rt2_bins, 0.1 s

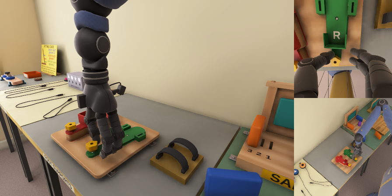R 521 -290 839, 0 1 -100, -43 -90 0, 46, tips 0 -37 177, 15 31 178, -15 31 178. Camera 204 -547 1112, 88 34 -34, 36 -93 0

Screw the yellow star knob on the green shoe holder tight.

0 123 123 128 128 128 128 189 128 129 128 128 128 128 128 128 128
